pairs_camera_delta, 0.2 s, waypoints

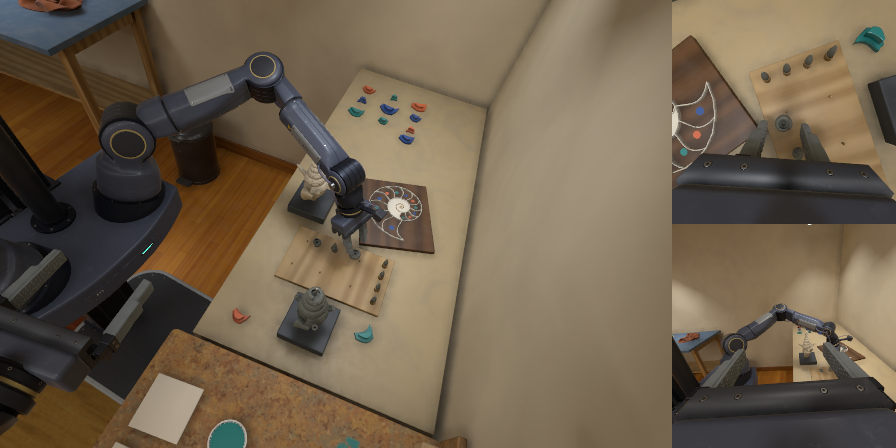R -296 65 447, 26 -71 66, 95 31 -4, 110. L 56 53 978, 14 73 67, -69 56 -46, 47. Base. Camera 875, 14 -59 -79

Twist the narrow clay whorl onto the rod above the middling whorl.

R: position x=+0 y=+0 z=+0 rotation rx=+0.0 ry=+0.1 rz=-0.1 | L: position x=+0 y=+5 z=+4 | base forward=+0 left=+0 turn_left=+0.0
